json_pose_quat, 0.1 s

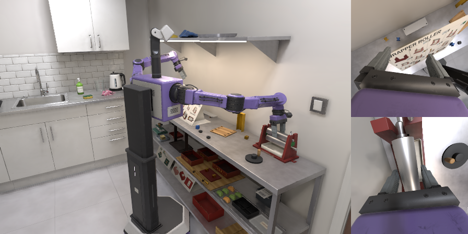R 468 -647 126, -4 -17 -98, -96 27 0, 59. L 611 313 353, 30 -38 -88, -78 -62 0, 94. Base. Camera -835 -1152 691, 63 70 -33, 74 -68 -2
{"right": {"position": [0.468, -0.647, 0.126], "rotation": [0.069, 0.603, -0.793, 0.054], "gripper": 0.059}, "left": {"position": [0.611, 0.313, 0.353], "rotation": [0.108, 0.873, -0.420, 0.225], "gripper": 0.094}, "base": [0.000, 0.000, 0.000]}

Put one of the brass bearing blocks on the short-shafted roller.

{"right": {"position": [0.467, -0.646, 0.168], "rotation": [0.069, 0.603, -0.793, 0.055]}, "left": {"position": [0.611, 0.313, 0.354]}}
